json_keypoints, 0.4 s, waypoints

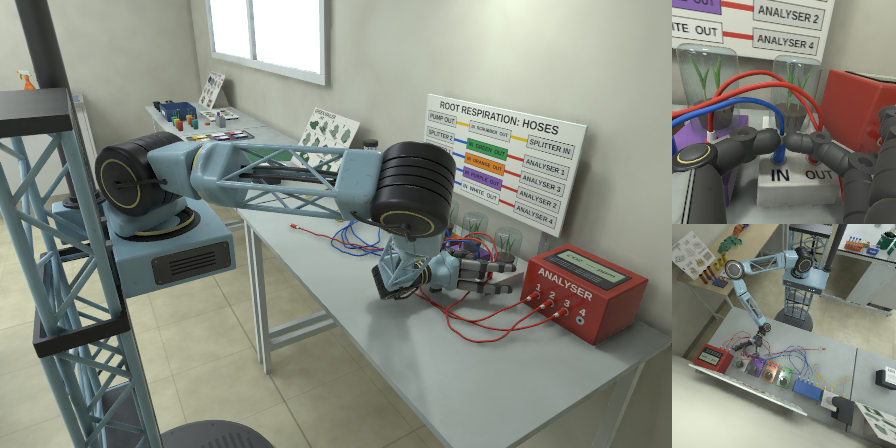R 822 -174 69, 99 -12 -4, -12 -99 6, 3, tips 0 -16 158, 30 110 169, 0 10 159, -30 110 168. Base. Camera -23 -839 659, 46 78 -43, 86 -51 0
{"arm": {"points": [703.4, -159.4, 73.6, 823.7, -162.7, 68.5, 821.0, -185.2, 70.0], "thumb": [0.0, -15.9, 157.7], "index": [30.3, 109.7, 168.7], "middle": [0.0, 10.0, 158.6], "ring": [-30.3, 110.4, 168.1]}, "base": [0.0, 0.0, 0.000]}

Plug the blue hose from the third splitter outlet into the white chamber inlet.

{"arm": {"points": [703.6, -159.2, 71.4, 825.0, -153.5, 65.8, 820.2, -193.9, 68.8], "thumb": [0.0, -23.9, 157.7], "index": [30.3, 125.0, 156.7], "middle": [0.0, 20.3, 159.4], "ring": [-30.3, 124.4, 157.1]}, "base": [0.2, 0.0, 0.001]}
